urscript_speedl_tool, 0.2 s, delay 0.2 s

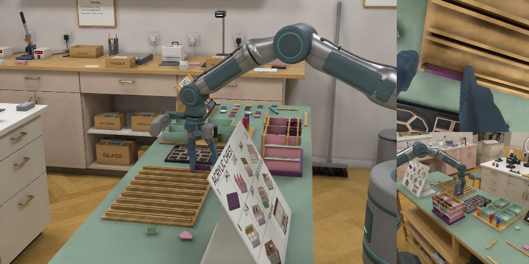R -14 631 1621, 0 100 0, -98 0 20, 63. Base. Camera 1522, 0 30 95, 100 1 0

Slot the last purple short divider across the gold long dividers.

speedl(in_tool([0.002, -0.001, -0.001, 0.00, 0.00, 0.02]), a=5)
rq_move(190)
set_base([0.000, 0.000, 0.00])
